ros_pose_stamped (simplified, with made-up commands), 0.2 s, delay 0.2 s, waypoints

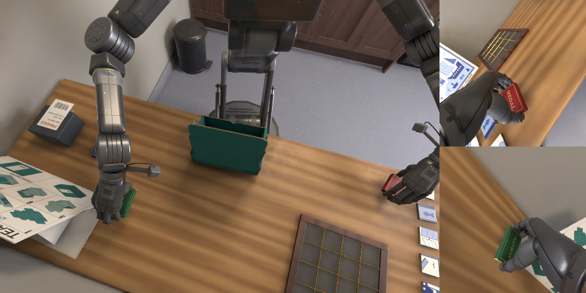R 596 -424 899, -11 -14 -98, 97 -23 -8, 84, tips 15 -2 125, 21 98 126, 4 97 125, -12 93 121, -27 94 107. L 508 438 864, 0 0 -100, -77 64 0, 70, tips 15 -6 125, 21 -92 126, 4 -92 125, -13 -92 122, -27 -89 109. Base. Camera 718 -138 1590, -41 0 -91, -3 100 1
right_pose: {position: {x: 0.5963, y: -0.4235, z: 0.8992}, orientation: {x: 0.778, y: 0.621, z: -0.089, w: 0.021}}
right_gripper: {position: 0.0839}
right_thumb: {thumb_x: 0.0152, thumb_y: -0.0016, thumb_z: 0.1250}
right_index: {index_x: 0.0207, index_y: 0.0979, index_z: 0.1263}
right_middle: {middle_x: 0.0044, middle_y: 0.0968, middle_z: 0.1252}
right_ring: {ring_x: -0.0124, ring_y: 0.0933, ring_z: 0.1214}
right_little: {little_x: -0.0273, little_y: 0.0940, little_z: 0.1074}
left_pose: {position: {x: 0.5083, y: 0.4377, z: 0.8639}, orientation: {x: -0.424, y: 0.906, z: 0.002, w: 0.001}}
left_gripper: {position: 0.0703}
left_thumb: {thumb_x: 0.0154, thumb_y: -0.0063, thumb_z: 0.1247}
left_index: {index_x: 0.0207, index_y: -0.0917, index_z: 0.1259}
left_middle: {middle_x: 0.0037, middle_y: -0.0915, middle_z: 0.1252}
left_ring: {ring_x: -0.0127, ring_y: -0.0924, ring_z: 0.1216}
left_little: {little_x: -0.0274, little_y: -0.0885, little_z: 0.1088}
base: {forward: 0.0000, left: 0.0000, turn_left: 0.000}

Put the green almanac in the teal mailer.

right_pose: {position: {x: 0.5251, y: -0.3856, z: 0.9492}, orientation: {x: 0.734, y: 0.668, z: -0.089, w: -0.090}}
right_gripper: {position: 0.0693}
right_thumb: {thumb_x: 0.0152, thumb_y: 0.0130, thumb_z: 0.1263}
right_index: {index_x: 0.0206, index_y: 0.0937, index_z: 0.1271}
right_middle: {middle_x: 0.0047, middle_y: 0.0869, middle_z: 0.1251}
right_ring: {ring_x: -0.0123, ring_y: 0.0936, ring_z: 0.1214}
right_little: {little_x: -0.0275, little_y: 0.0955, little_z: 0.1072}
left_pose: {position: {x: 0.4992, y: 0.4074, z: 0.8839}, orientation: {x: -0.467, y: 0.884, z: 0.002, w: 0.000}}
left_gripper: {position: 0.0554}
left_thumb: {thumb_x: 0.0147, thumb_y: -0.0216, thumb_z: 0.1239}
left_index: {index_x: 0.0207, index_y: -0.0863, index_z: 0.1262}
left_middle: {middle_x: 0.0039, middle_y: -0.0829, middle_z: 0.1249}
left_ring: {ring_x: -0.0125, ring_y: -0.0908, ring_z: 0.1217}
left_little: {little_x: -0.0275, little_y: -0.0886, little_z: 0.1088}
base: {forward: -0.0009, left: 0.0002, turn_left: 0.000}
